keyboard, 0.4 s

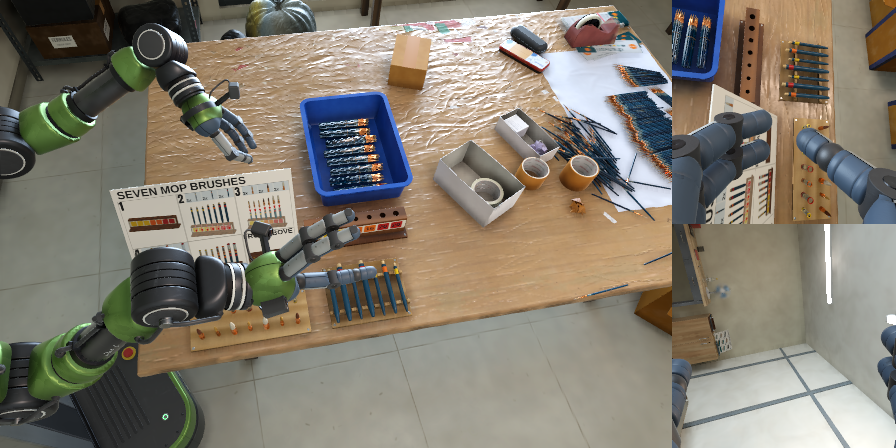R 42 518 274, 94 -26 23, -25 -97 -6, 126, tips 0 -75 146, 12 74 147, -12 74 147. L -157 720 606, 57 82 -8, 12 -18 -98, 17, tips 0 18 146, 12 -17 146, -12 -17 146. Base. Camera 1912, 3 85 52, 100 -3 0

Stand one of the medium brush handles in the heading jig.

B 2 -110 8.4
